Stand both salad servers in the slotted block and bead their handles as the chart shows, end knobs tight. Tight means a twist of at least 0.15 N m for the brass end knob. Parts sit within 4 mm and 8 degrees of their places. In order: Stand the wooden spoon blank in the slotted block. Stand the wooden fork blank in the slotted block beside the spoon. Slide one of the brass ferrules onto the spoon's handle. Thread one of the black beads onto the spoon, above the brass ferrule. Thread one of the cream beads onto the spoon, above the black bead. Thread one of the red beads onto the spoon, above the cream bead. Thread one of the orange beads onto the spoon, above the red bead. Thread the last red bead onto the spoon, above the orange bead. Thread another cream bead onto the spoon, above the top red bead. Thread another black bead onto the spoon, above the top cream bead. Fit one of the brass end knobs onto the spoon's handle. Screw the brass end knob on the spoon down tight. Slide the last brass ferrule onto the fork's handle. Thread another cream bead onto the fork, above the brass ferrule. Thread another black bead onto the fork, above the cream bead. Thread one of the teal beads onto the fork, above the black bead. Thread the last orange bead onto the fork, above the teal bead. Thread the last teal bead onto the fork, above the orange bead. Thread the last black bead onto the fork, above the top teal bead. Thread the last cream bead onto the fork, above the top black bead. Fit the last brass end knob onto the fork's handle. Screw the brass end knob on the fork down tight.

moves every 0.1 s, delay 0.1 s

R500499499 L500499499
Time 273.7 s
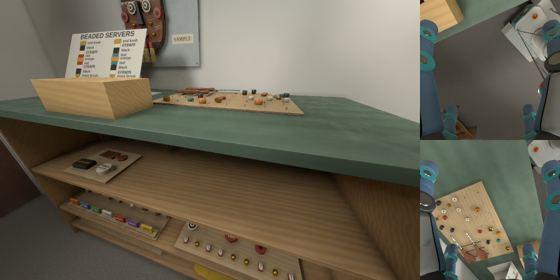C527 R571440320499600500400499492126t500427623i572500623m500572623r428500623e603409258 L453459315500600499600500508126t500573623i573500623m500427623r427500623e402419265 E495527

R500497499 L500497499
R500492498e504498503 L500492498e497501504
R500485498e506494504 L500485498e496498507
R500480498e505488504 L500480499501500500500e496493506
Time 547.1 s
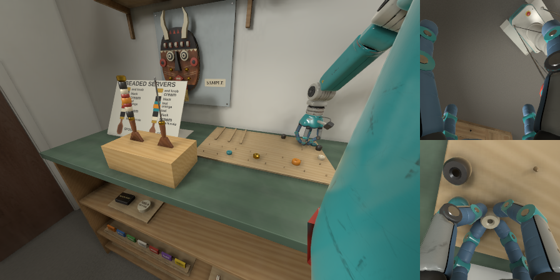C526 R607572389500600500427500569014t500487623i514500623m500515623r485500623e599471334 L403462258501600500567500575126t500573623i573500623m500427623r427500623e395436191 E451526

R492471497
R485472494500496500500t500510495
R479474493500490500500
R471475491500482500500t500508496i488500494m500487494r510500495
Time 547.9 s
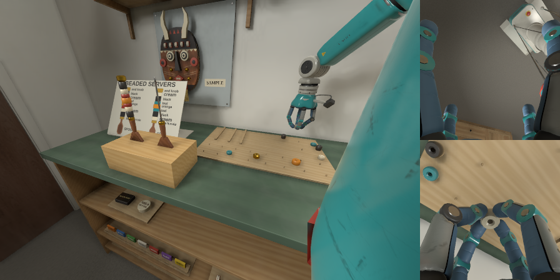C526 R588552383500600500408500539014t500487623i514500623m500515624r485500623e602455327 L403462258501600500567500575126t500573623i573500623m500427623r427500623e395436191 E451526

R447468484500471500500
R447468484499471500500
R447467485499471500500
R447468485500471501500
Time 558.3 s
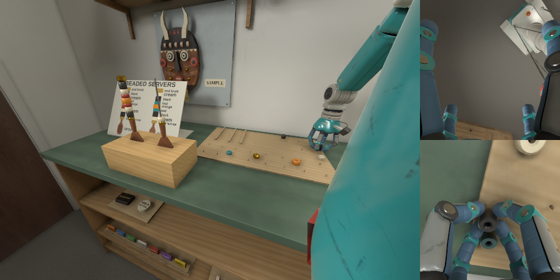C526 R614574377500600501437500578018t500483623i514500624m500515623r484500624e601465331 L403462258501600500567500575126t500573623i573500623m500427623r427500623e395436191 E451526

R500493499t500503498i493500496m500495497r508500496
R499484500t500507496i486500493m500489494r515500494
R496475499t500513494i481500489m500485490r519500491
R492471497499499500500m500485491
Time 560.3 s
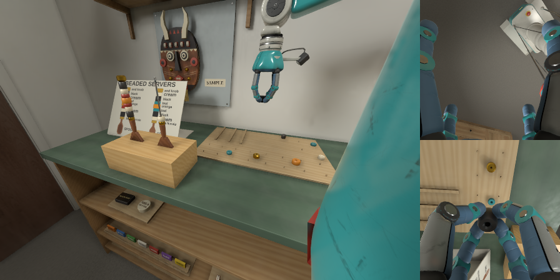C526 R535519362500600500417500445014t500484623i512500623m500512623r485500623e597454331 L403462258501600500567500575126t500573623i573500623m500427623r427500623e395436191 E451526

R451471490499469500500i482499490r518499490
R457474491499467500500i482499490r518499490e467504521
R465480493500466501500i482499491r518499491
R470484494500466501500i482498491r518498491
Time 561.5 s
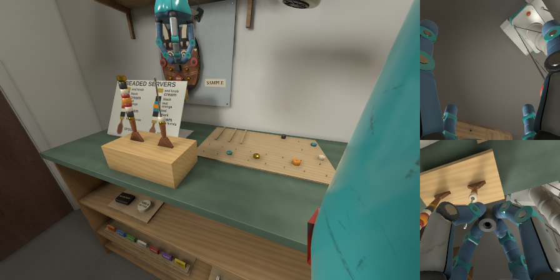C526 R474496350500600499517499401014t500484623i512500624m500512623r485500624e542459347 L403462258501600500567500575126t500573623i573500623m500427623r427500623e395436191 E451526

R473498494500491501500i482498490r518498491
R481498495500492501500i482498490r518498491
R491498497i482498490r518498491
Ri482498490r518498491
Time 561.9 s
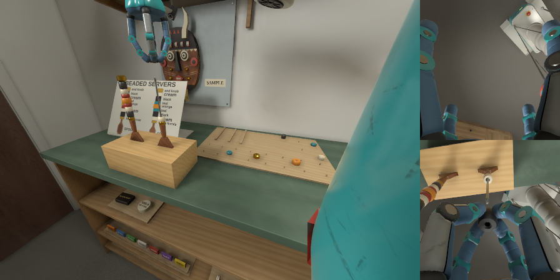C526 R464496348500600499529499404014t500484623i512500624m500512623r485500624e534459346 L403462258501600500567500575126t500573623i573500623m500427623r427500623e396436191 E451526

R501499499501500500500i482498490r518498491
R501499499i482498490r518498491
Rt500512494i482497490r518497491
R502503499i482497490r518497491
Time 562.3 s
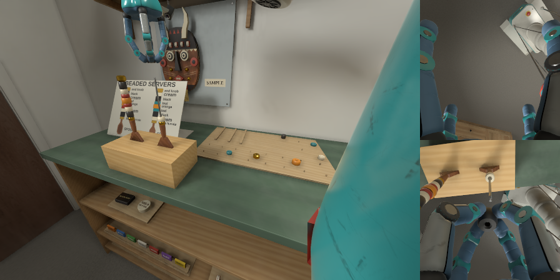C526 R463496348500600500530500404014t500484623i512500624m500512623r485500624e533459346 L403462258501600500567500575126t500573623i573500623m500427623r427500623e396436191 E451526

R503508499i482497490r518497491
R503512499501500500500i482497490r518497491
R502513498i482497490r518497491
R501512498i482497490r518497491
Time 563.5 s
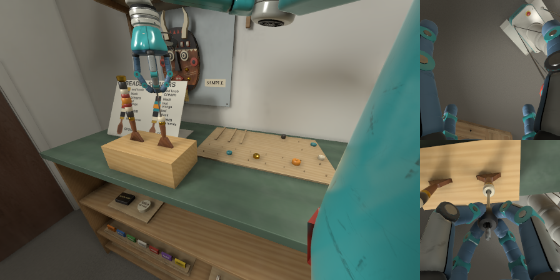C526 R464515348500600501530501404014t500485623i512500624m500512623r485500623e536468348 L403462258501600500567500575126t500573623i573500623m500427623r427500623e395436191 E451526

R501517499i482497489r518497490
R501509499i482497489r518497490
Ri482497489r518497490
Ri482497490r518497490
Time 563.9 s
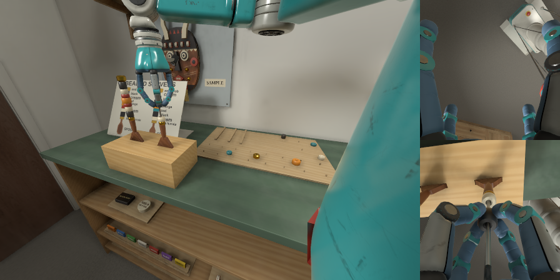C526 R464523347500600501530500405014t500485623i512500624m500512623r485500623e536472348 L403462258501600500567500575126t500573623i573500623m500427623r427500623e396436191 E451526

Ri482497490r518497490
Rt500512493i482497490r518497490
Ri482497490r518497490
Rt500506497i491498496m500493497r509498496
Rt500500501i499500500m500499500r501500500
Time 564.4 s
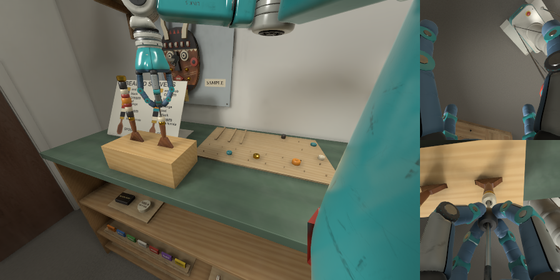C526 R464523348500600501530501404014t500485622i512500624m500512623r485500623e536472348 L403462258501600500567500575126t500573623i573500623m500427623r427500623e396436191 E451526

R500493500t500498500i501500500m500501500r499500500
R501486499t500497500i503500500m500503500r498500500
R501477499t500497499i503500499m500504499r497500499
R501470499t500493500i511500499m500510499r492500499
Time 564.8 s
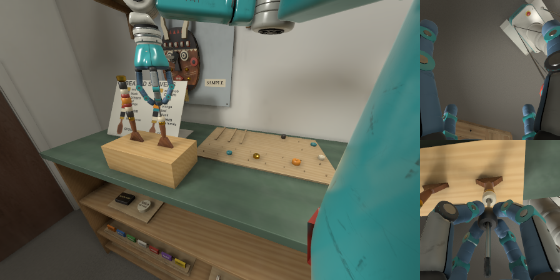C526 R464521348500600501530501404018t500482623i514500624m500514623r483500624e536470348 L403462258501600500567500575126t500573623i573500623m500427623r427500623e396436191 E451526

R502462499t500485500i518500499m500517500r485500499
R504454500i518500500m500517501r485500500
R516456503500506500500e512476498
R537469508500516500500i506500500
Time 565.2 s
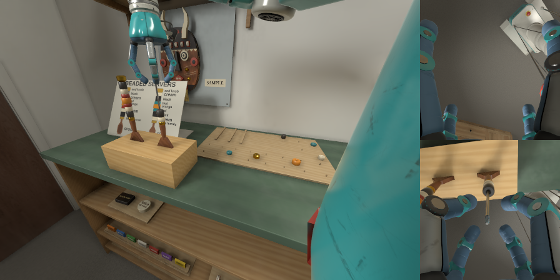C526 R465505348500600501530501405045t500469623i528500623m500528623r471500623e536463347 L403462258501600500567500575126t500573623i573500623m500427623r427500623e396436191 E451526

R554484513500522500500m500503500
R562496516499522501500t500499500
R563506516499521500500
R560513514500520500500
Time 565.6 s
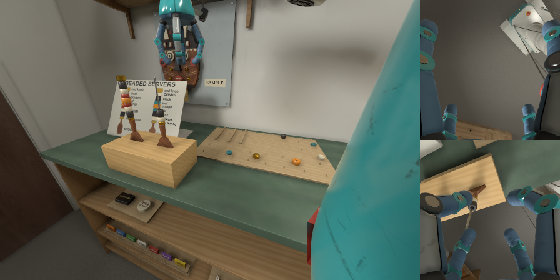C526 R488498354499600500498500400054t500466623i534500623m500534624r466500623e562458347 L403462258501600500567500575126t500573623i573500623m500427623r427500623e395436191 E451526

R553516512500523500500
R543516510500529500500
R541520510500532499500
R547525512499531499500
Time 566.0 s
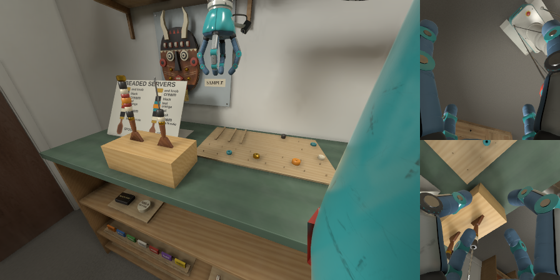C526 R507504359499600500466500406055t500466623i534500623m500534624r466500623e578457343 L403461258501600500567500575126t500573623i573500623m500427623r427500623e395436191 E451526

R554529514499529500500
R557530514500529500500
R557530513500529500500
R556530514500529500500
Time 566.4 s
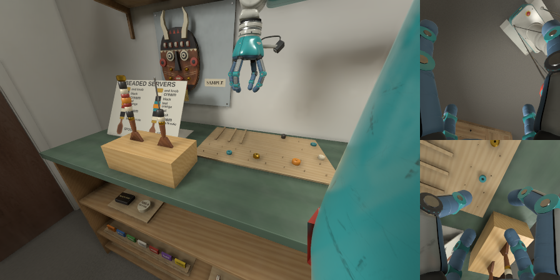C526 R529516364500600500428500430055t500466623i534500623m500534624r466500623e594455333 L403462258501600500567500575126t500573623i573500623m500427623r427500623e395436191 E451526

R555530514500528500500
R556530514500528500500
R556530514500529500500
R556529514500529500500
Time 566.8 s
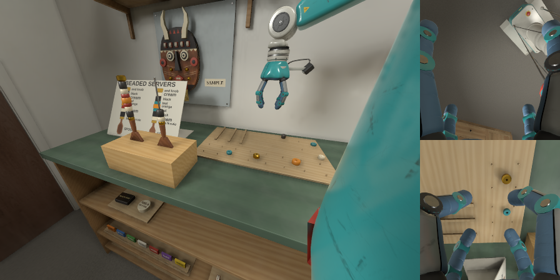C526 R557532371500600499404500472055t500466623i534500623m500534624r466500623e604450323 L403462258501600500567500575126t500573623i573500623m500427623r427500623e395436191 E451526

R556530514500529500500
R556530514501529500500
R555530514500528499500
R555530514500528499500
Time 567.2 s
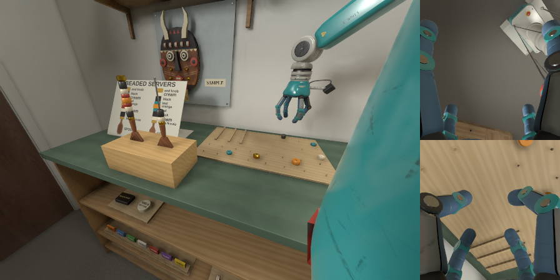C526 R578543377499600500401499510055t500466623i534500623m500534624r466500623e605450322 L403462258501600500567500575126t500573623i573500623m500427623r427500623e395436191 E451526

R552528513500527500500
R547525512500524500500
R541522510501521500500
R535519509501518500500
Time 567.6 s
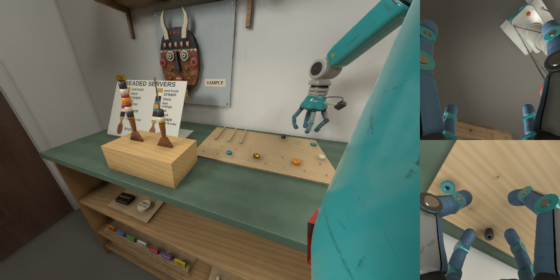C526 R603557383499600499414500552055t500466623i534500623m500534624r466500623e603458328 L403462258501600500567500575126t500573623i573500623m500427623r427500623e395436191 E451526

R528515507500514500500
R522511505500511500500
R514506503500507499500
R506502501
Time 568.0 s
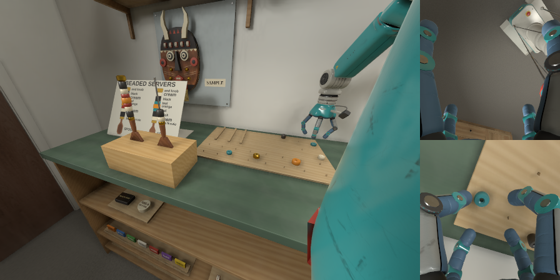C526 R614563386499600500426499567055t500466623i534500623m500534624r466500623e601464331 L403462258501600500567500575126t500573623i573500623m500427623r427500623e395436191 E451526

R501500500500501500500
hold
hold
R501504500t500505500i495500500m500494500r505500500
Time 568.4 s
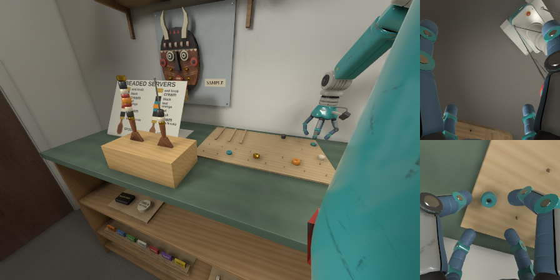C526 R615564386500600500428500569055t500466623i534500623m500534624r466500623e601465332 L403462258501600500567500575126t500573623i573500623m500427623r427500623e395436191 E451526

R501510499501500500500
R501515499i495500500m500494500r505500500e494509506
R501516499t500505500i495500500m500494500r505500500
R500513501t500505500i495500500m500494500r505500500
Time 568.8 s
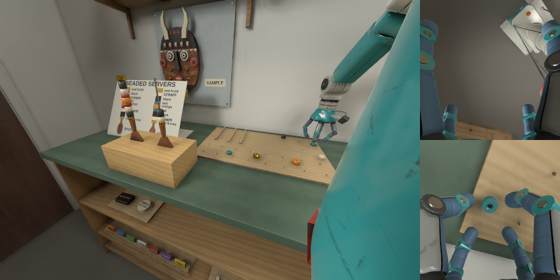C526 R616568386500600500428500569045t500470623i530500623m500529624r470500623e600468333 L403462258501600500567500575126t500573623i573500623m500427623r427500623e395436191 E451526

R501511499i495500500m500494500r505500500
R500508499t500505500i495500500m500494500r505500500
R501505500t500505500i495500500m500494500r505500500
Ri495500500m500494500r505500500
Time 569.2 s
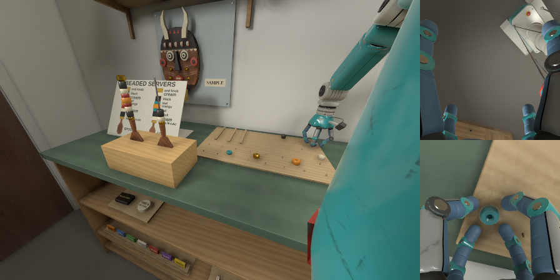C526 R616574386500600500428500569032t500476623i524500623m500522624r476500623e598472335 L403461258501600500567500575126t500573623i573500623m500427623r427500623e395436191 E451526

Rt500505500i495500500m500494500r505500500
Rt500505500i494500500m500494500r505500500
Rt500505500i494500500m500494500r505500500
Rt500505500i494500500m500494500r505500500
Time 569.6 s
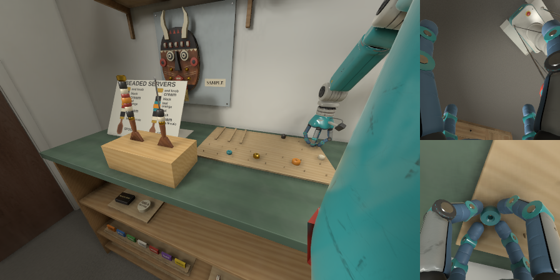C526 R616574387500600501428499569022t500481623i519500623m500517624r481500623e598472335 L403461258501600500567500575126t500573623i573500623m500427623r427500623e396436191 E451526

Rt500499500i499500499m500499499r505500500
Rt500501499i498500499m500497498r502500499
Rt500505498i493500497m500491496r506500497
Rt500508497i489500495m500489495r508500496
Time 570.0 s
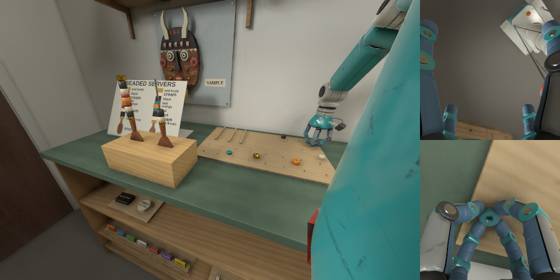C526 R616574387500600501428499569019t500482623i517500624m500515624r484500623e598472335 L403461258501600500567500575126t500573623i573500623m500427623r427500623e396436191 E451526

hold
R500497499r508500496
R500492499i491500496
R499484500
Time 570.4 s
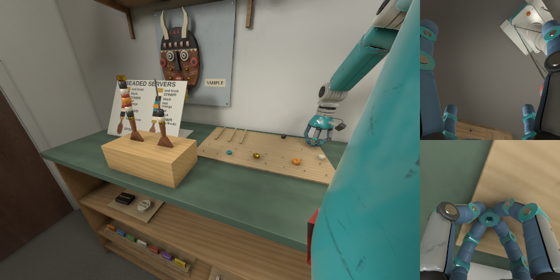C526 R616574386500600500428500569017t500484623i516500623m500514623r485500623e598472335 L403461258501600500567500575126t500573623i573500623m500427623r427500623e396436191 E451526

R496476499
R491470497500499500500
R485472495500494500500
R479475494499487500500
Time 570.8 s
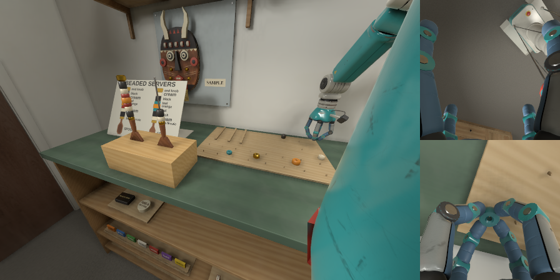C526 R614565386500600501427499569017t500484623i516500623m500514623r485500623e600464332 L403461258501600500567500575126t500573623i573500623m500427623r427500623e396436191 E451526

R468476491499479500500
R458474488500473500500
R451471487500470500500
R447468486500470500500
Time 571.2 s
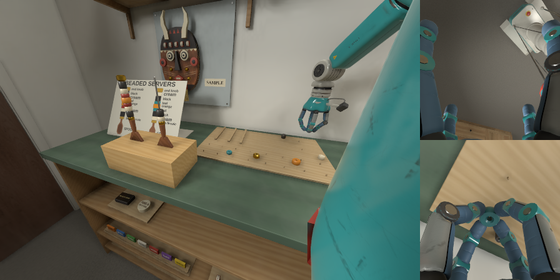C526 R600555382500600500411500545017t500484623i516500623m500514623r485500623e604455326 L403461258501600500567500575126t500573623i573500623m500427623r427500623e396436191 E451526

R445468485500470501500
R445468485500469501500
R444468485499469500500
R444468486499469500500
